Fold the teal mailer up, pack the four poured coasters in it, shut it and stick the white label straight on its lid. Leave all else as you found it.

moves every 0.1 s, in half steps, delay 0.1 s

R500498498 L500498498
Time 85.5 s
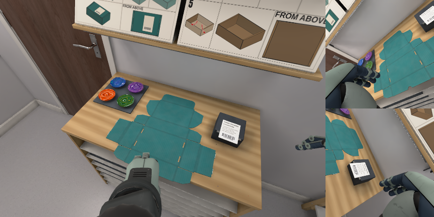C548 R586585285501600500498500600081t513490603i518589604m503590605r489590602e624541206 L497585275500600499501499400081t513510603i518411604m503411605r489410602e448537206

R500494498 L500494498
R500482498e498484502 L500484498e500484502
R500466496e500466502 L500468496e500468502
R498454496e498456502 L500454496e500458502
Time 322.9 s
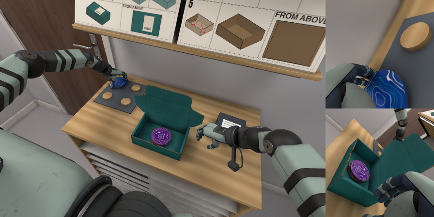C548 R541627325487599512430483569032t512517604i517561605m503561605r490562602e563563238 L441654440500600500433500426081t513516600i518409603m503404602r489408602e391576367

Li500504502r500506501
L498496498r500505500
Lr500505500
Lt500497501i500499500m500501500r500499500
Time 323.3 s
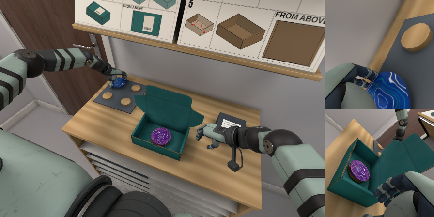C548 R541627325487598512430483569032t512517604i517561605m503561605r490562602e563563238 L441653440500600500433500426081t513517600i518412605m503404602r489416602e391576367

Lt500493502i500501500m500503500
hold
Li500503501m500502501
Li500502501r500501500
Lt500497501
hold
L498496498i499504501
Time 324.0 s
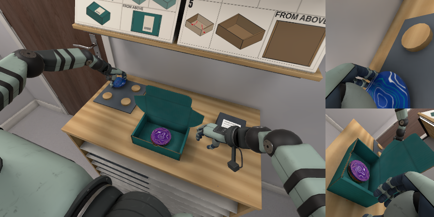C548 R541627325487598512430483569032t512517604i517561605m503561605r490562602e563563238 L441653440500600500433500426081t513513601i518411604m503407603r489414602e391576367

L498488498
L498464496506500498500
L498438496512500495500
L498418494520500493500t499498501i500504502m500502501r500501500e446462495
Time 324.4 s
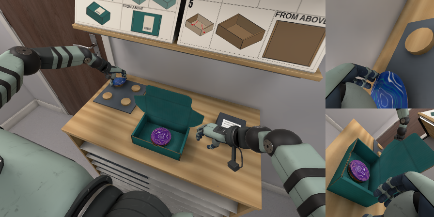C548 R541627325487599512430483569032t512517604i517561605m503561605r490562602e563563238 L441646440501600504433504426081t513512602i517414605m503407603r489414602e386571367

L496414494524500491500t500496502i500501501
L496444496518500493500t500503500i500502500m500500501r500501500
L498480498t500500501i500502500m500503502r500504500
Lt500498501i500502499m500504501r500505500
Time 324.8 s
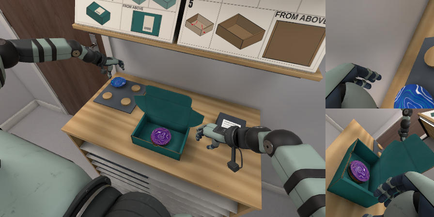C548 R540627325487598512430483569032t512517604i517561605m503561605r490562602e563563239 L441634439506599516434516427081t513512603i517417606m503408604r489415602e377566365

Lt500495502i500503500m500506501r500505500
Li500504500m500505500r500505500
Lt500497501i500505500m500505500r500505500
Lt500495501m500505500r500505500
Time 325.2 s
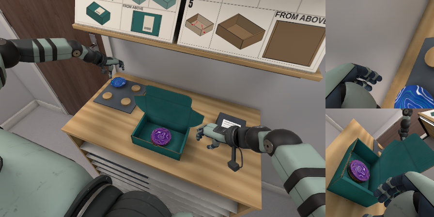C548 R541627325487598512430483569032t512517604i517561605m503561605r490562602e563563238 L441634440506599516434516427077t513508604i517422606m503415605r489422602e377566365

Lt500495500i501504500m500505500r500505500
Lt500495500i501504500m500505500r500505500
R498498498 L498498496t500497500i500504500m500505500r500505500
R496498498 L498498496502502498500t500496500i500504500m500505500r500505500
